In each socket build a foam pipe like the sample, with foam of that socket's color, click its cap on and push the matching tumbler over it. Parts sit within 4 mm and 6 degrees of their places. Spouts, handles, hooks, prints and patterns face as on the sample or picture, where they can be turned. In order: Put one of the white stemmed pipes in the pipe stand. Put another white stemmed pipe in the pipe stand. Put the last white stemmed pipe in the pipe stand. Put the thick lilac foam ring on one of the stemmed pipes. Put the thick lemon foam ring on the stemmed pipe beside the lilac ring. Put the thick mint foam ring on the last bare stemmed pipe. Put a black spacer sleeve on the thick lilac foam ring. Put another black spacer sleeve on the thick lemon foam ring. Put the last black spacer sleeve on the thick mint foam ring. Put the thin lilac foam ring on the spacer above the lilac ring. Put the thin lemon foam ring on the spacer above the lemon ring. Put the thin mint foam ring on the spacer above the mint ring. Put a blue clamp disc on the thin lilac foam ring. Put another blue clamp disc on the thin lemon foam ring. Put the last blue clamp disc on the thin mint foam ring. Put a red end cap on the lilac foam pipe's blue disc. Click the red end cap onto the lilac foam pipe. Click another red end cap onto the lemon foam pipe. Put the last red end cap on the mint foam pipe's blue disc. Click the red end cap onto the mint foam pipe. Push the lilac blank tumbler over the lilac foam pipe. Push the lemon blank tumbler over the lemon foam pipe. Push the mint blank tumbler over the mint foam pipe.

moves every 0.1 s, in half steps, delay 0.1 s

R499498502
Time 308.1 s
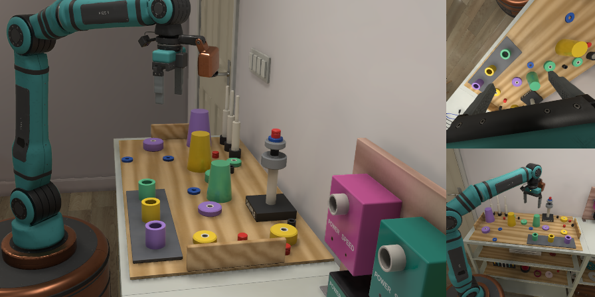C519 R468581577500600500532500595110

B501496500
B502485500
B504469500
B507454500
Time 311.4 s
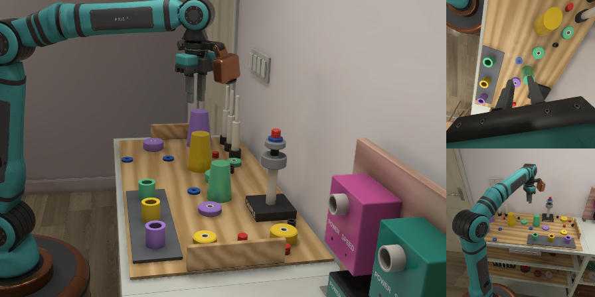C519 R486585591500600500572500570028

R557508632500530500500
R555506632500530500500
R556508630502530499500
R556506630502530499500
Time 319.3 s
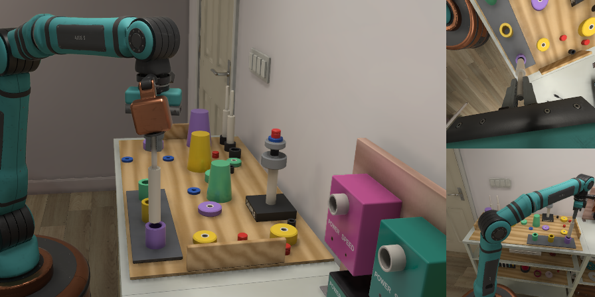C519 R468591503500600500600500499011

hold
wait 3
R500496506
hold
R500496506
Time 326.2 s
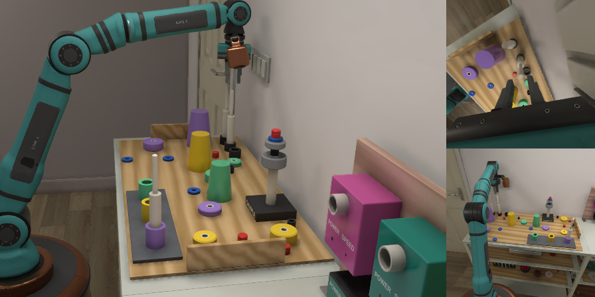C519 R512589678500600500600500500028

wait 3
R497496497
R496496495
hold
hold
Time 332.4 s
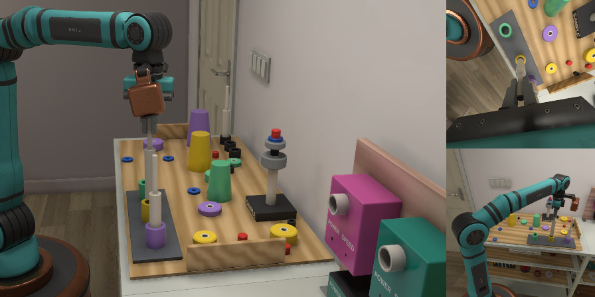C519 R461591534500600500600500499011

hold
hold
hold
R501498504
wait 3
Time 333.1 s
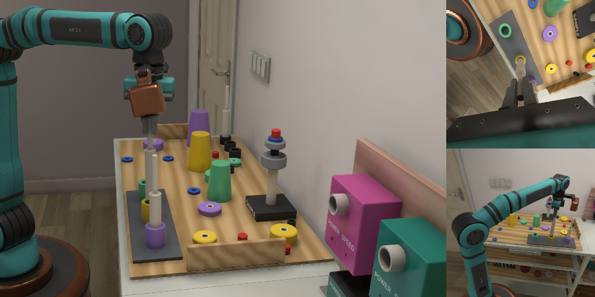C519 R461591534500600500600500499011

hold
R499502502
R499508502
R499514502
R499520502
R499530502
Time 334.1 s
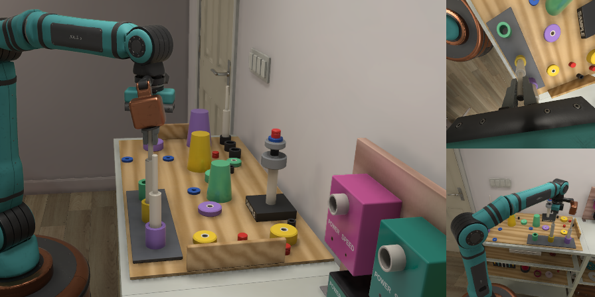C519 R461598534500600500600500499011

R498528501
R499512502
hold
R499498502
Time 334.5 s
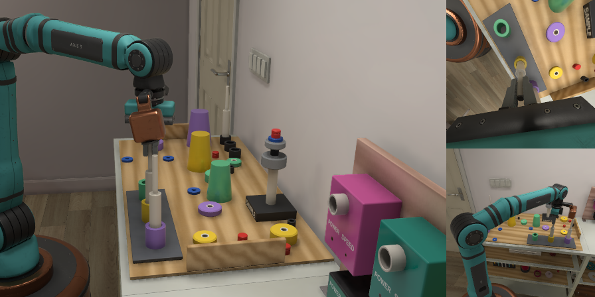C519 R461605534500600500600500499011

hold
hold
R498498501500500500517
hold
hold
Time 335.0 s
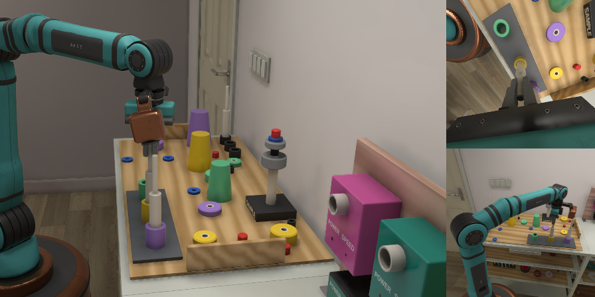C519 R461606534500600500600500499018

hold
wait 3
R499470502
R500444506
R504418524
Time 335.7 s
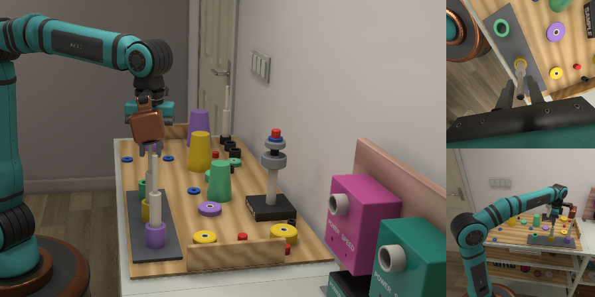C519 R461605534500600500600500499028

R511414549
R521430585
R532454618
R537474637
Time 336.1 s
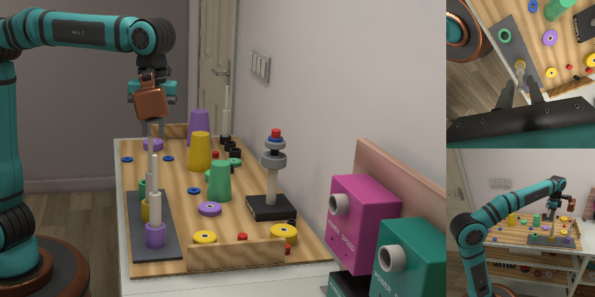C519 R463593540500600500600500499028

R540484645
R540488647
R540490647
R540492647
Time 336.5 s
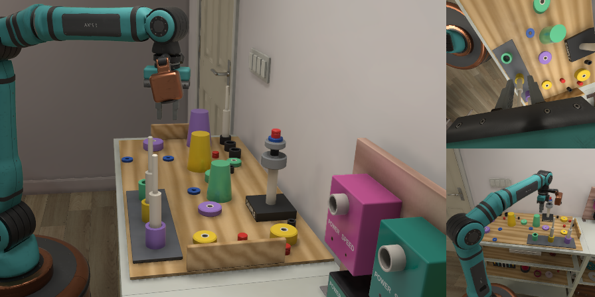C519 R469589562500600499600500499028

R540494647
R540494647
R540494647
R540494647
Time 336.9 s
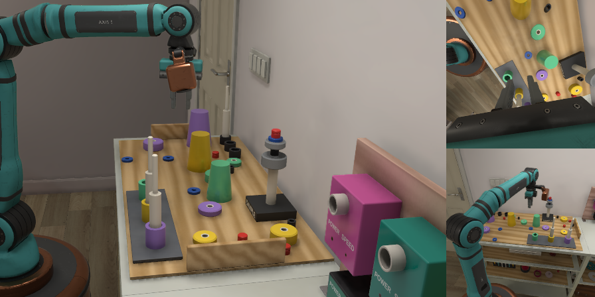C519 R476588585500600499600500499028

R540496647
R540496647
R540496647
R540496647
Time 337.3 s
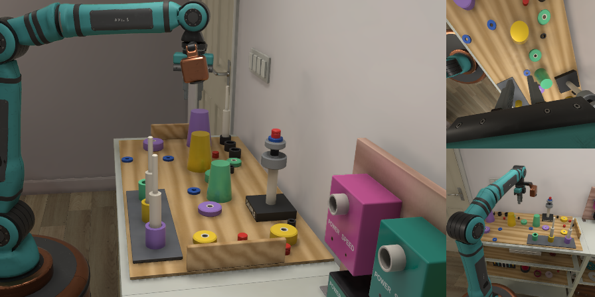C519 R483587609500600499600500499028

R542496646
R540496645
R541498644
R540498645
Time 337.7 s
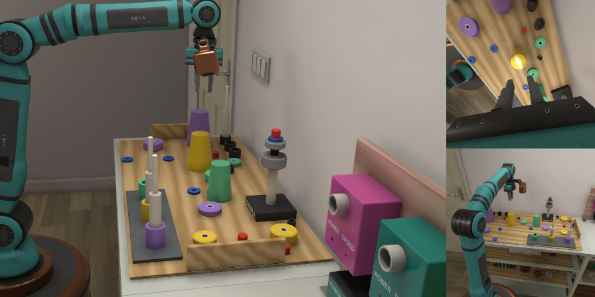C519 R489587632500600499600500499028

R540498645
R540496645
R540498645
R540498645
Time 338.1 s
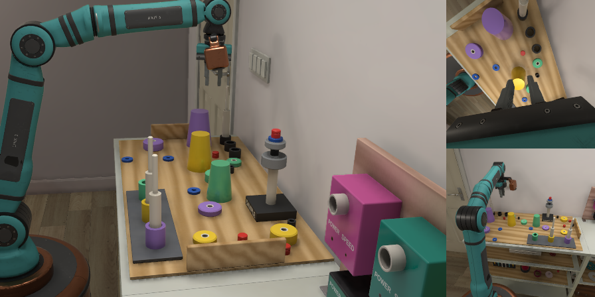C519 R495587653500600499600500499028

R540500645
R539502643
R537504637
R531510612
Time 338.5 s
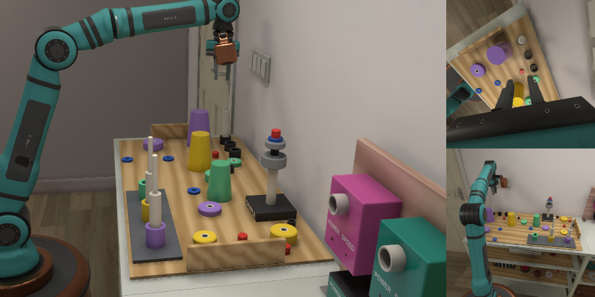C519 R503587679500600499600500499028

R520514582
R510510545
hold
hold
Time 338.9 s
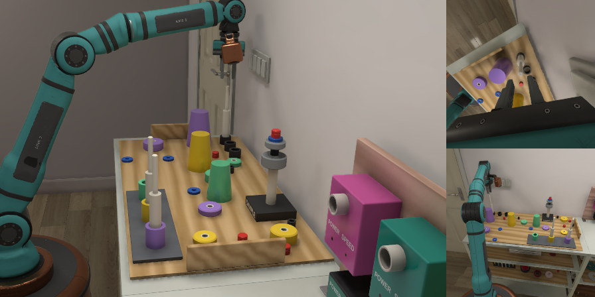C519 R508589695500600499600500499028

hold
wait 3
R495498497
R495496495
hold
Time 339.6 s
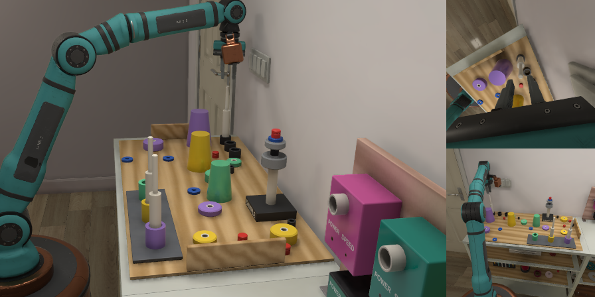C519 R508589696500600500600500499028

R497496497
hold
hold
R498516499
R498536499
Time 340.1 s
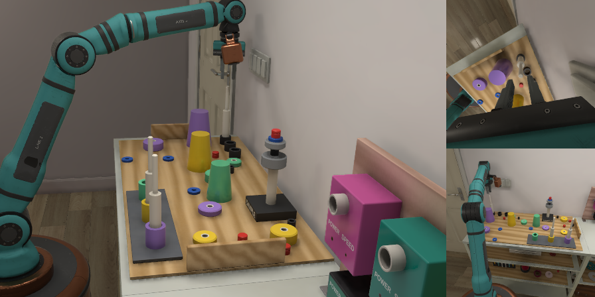C519 R508589695500600500600500499028

R498564499
R498580499
R498580499
R498568499
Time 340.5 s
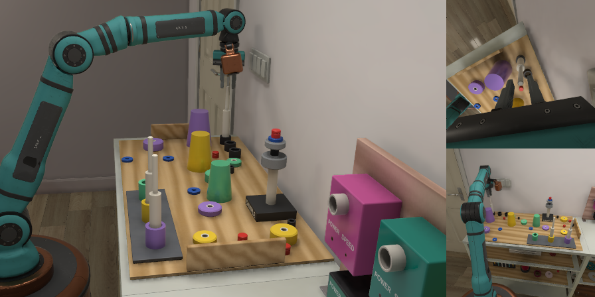C519 R508600695500600500600500499028

R498546499
R498526499
R498512499
hold
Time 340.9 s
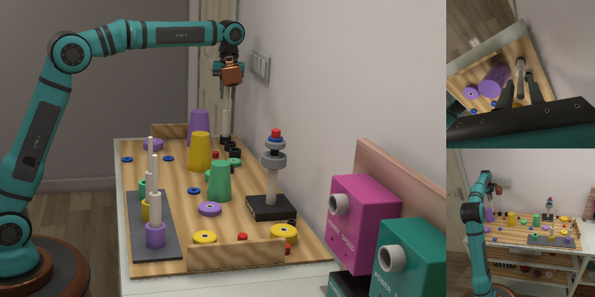C519 R508608695500600500600500499028

hold
R496496499500498500478
hold
hold
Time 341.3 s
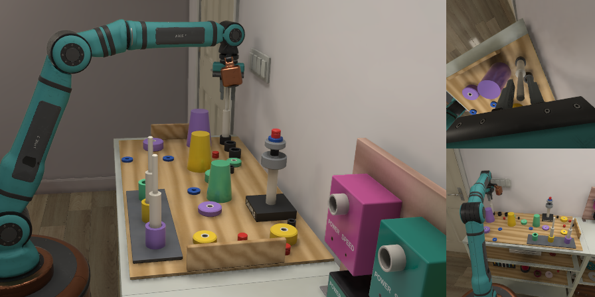C519 R508608695500600500600500499027

hold
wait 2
R498472499
R498444499500502500500
R496406495
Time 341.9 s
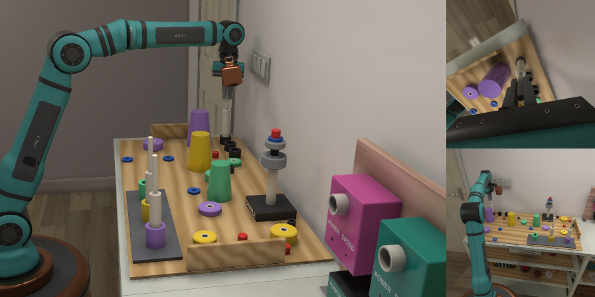C519 R508608695500600500600500500011

R492382488500506500500
R485372467502508499500
R474378443502512499500
R464396414500512500500
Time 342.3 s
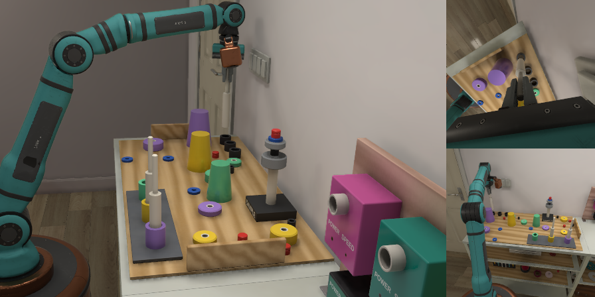C519 R507589693500600500600500497011

R455414396500514500500
R449434383500514500500
R447450375500514500500
R444462372500512500500
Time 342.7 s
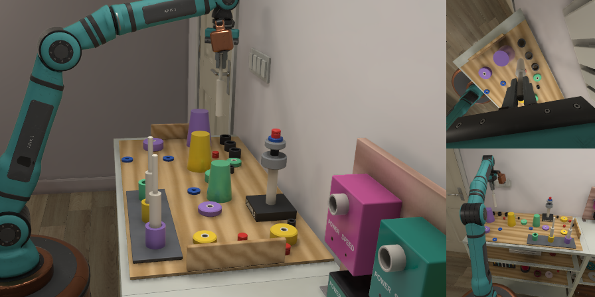C519 R500576677500600501599500489011

R445470368498512501500
R443478368498514499500
R443482366498514499500
R443488368500514500500
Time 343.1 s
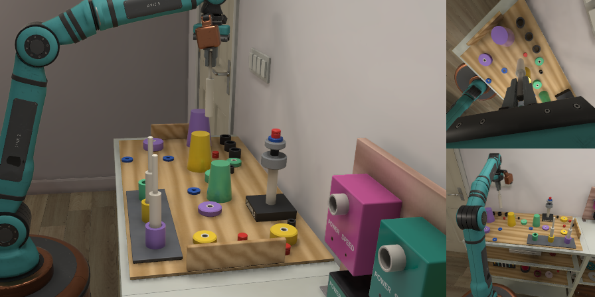C519 R492572656500600500598500482011

R443490366500514500500
R443494366500514500500
R443496366498514501500
R443500366498512501500
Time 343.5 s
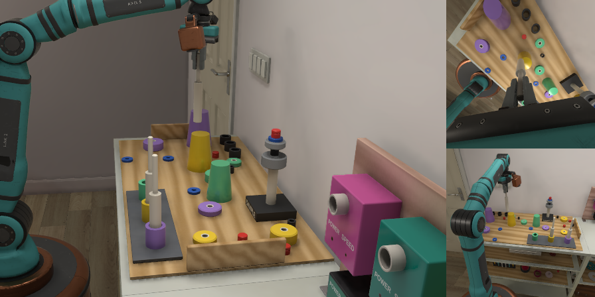C519 R483571634500600501597500474011

R445502368498512501500
R443504368499512498500
R443506368499514498500
R443508366500514500500
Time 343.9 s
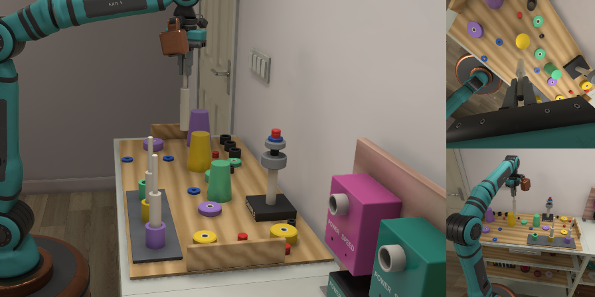C519 R475572616500600500595500468011

R443512366498514501500
R445516366498514501500
R443520368498514501500
R446526370498514501500
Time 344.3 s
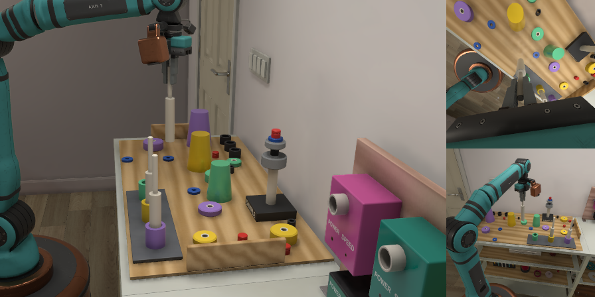C519 R465574592500600501592500460011

R447536374498514501500
R451552383498514501500
R455564396498512501500
R467570426498510501500
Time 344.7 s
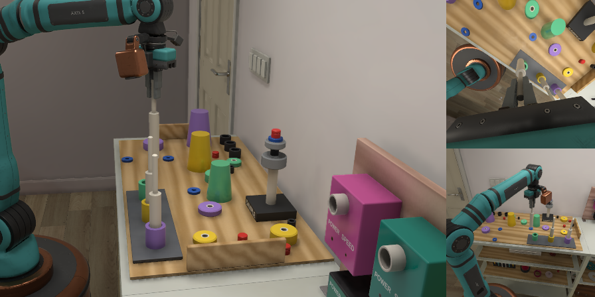C519 R457581572500600501588500453011

R482562455
R491542482
hold
hold
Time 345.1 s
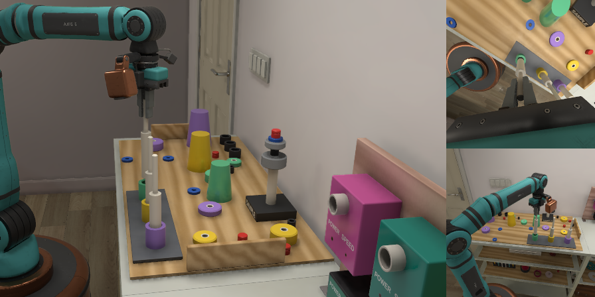C519 R454591564500600500587500450011

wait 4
R501498502
R499498504
hold
hold
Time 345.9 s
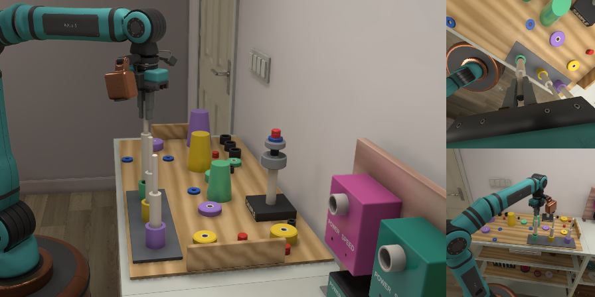C519 R454591564500600500587500450011

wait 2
R498502501
R498508501
R498514501
R498520501
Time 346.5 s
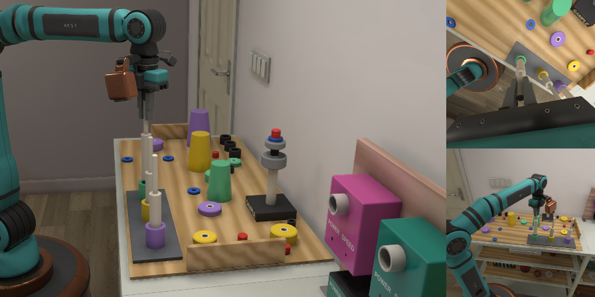C519 R454592564500600500587500450011

R498530501
R498544501500502500500
R498554501
R498556501
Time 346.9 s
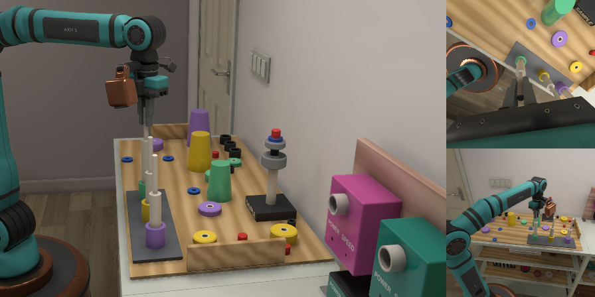C519 R454597564500600500587500450011

R498546501
R498528501
R498512501
hold
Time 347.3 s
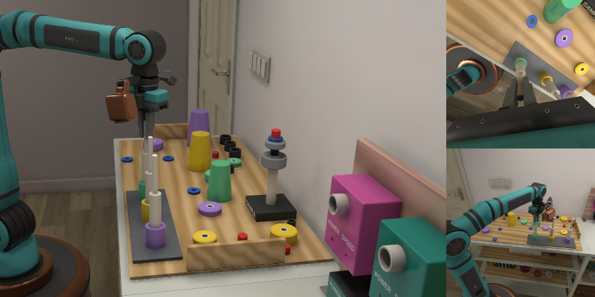C519 R454605564500600500586500449011

hold
hold
R498498501500500500517
hold
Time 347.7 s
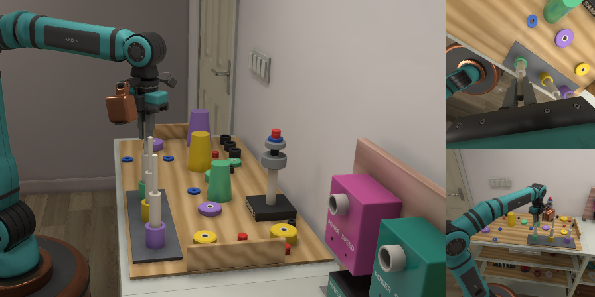C519 R454605564500600500586500449011

hold
hold
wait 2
R499472502
R497446505
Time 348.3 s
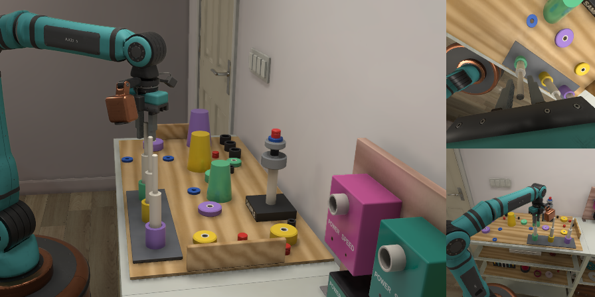C519 R454605564500600500586500449028

R496428524
R493432552499500498540
R489466588499500498540
R486502616500500500540
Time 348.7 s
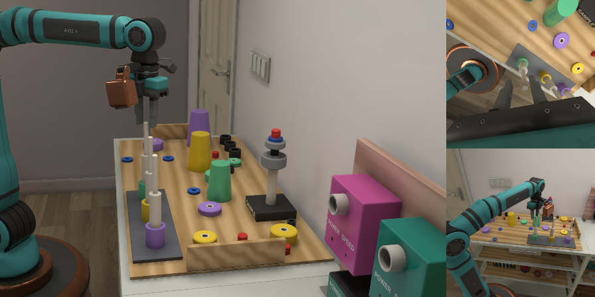C519 R454595569500600500586500449045

R484532633502500499529
R484544639
R485548641
R483550642
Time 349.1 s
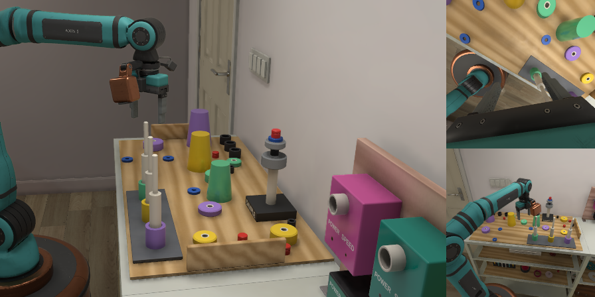C519 R452599586500600500586500449085

R485552641
R484554639
R484554639
R484554639
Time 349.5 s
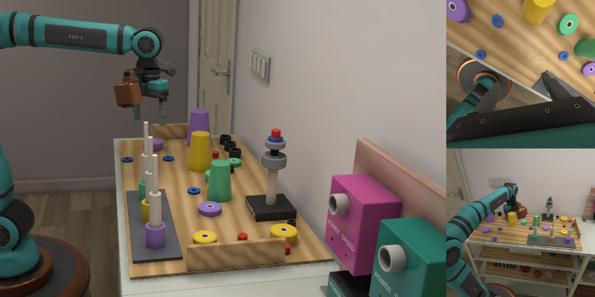C519 R449608612500600500586499449085

R484554639
R484554639
R484554639
R484556639
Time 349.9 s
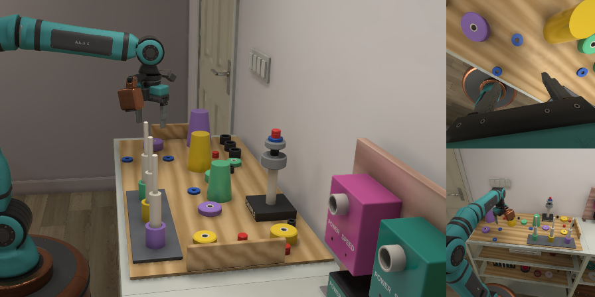C519 R447617634501600499586499449085

R484558639
R484558639
R486560637
R485560628
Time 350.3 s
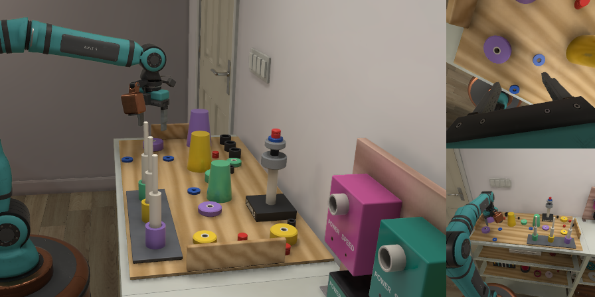C519 R445625653501600500586499449085

R487556605
R490548575
R493532541
hold
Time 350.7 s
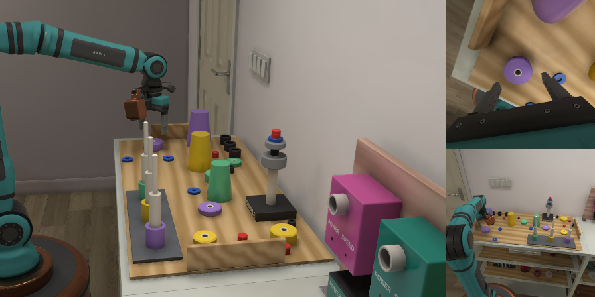C519 R443635673501600500586499449085

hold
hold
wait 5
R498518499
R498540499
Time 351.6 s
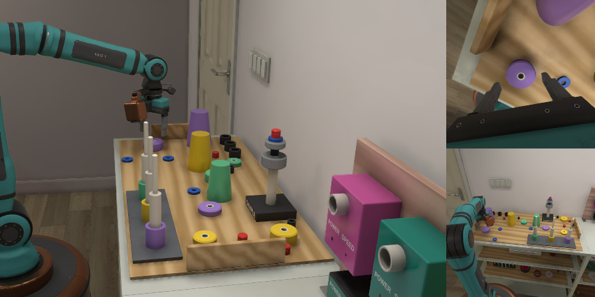C519 R443637674500600500586500449085

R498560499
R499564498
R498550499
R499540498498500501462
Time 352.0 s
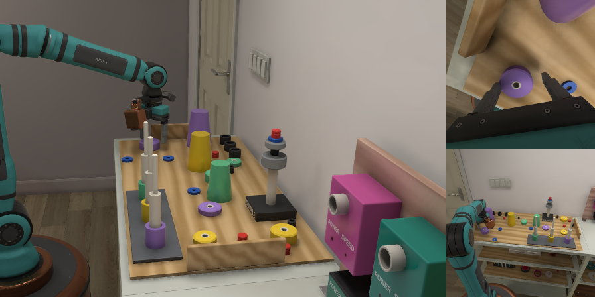C519 R443644674500600501586500449085

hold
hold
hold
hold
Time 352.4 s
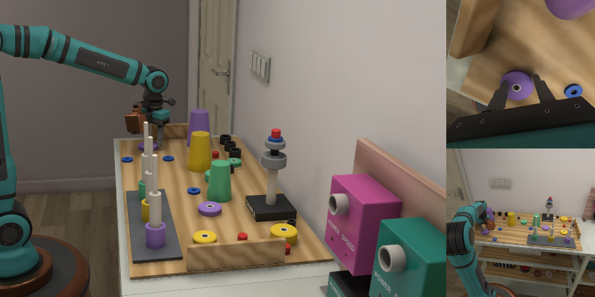C519 R443647674498600501586502449048

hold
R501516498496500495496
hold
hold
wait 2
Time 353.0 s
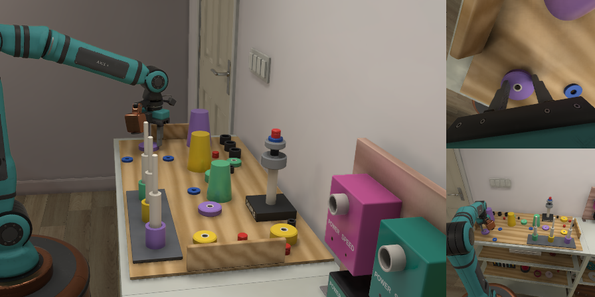C519 R443647674499600501586502449046

hold
R499500498
R499484498499500496539
R499468498
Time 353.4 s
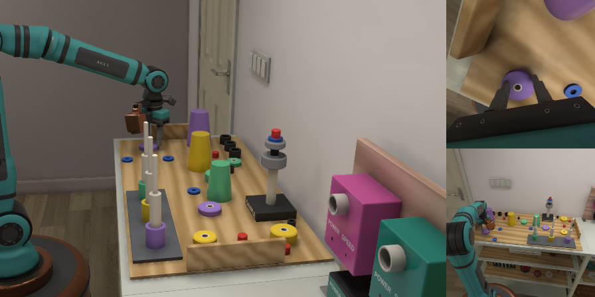C519 R443647674499600501586501449045

R498456499
R498450499
R498454499
R498464499
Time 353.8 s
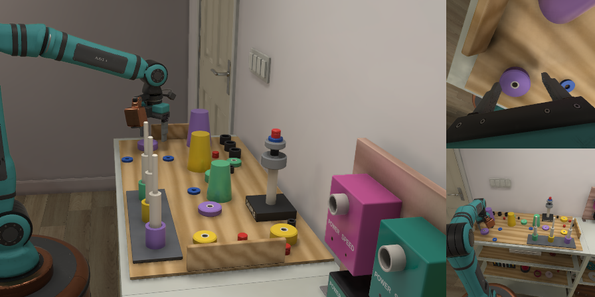C519 R443641674500600500586500449085

R498474499
hold
hold
hold
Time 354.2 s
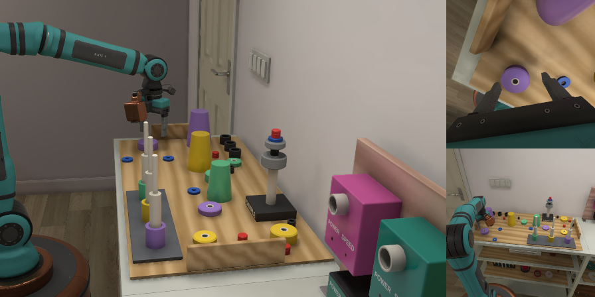C519 R443637674500600500586500449085

hold
R487498497
R476498496
R468498496
R470496498
R479498498
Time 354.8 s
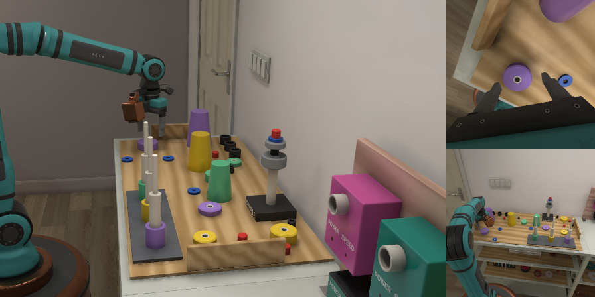C519 R441637674500600500586500449085

hold
hold
hold
hold
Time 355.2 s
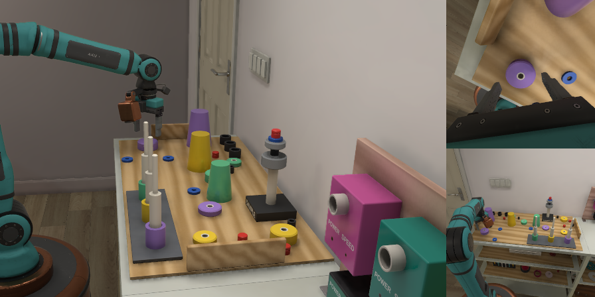C519 R438637673500600500586500449085

R498518499
R498540499
R498560499
R500562500
R498548499
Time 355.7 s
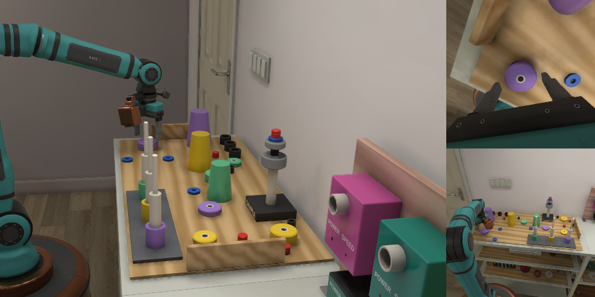C519 R438641673500600500586500449085

R498530499
R498514499
hold
hold
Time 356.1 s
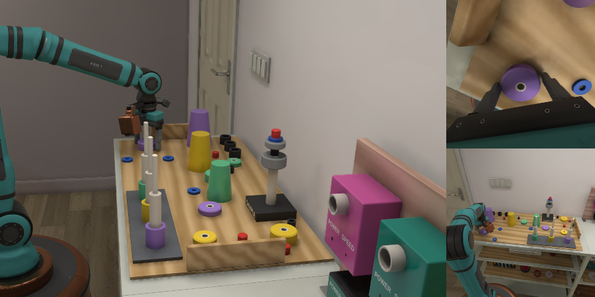C519 R438649673500600500586500449085

R498498501500500500463
hold
hold
hold
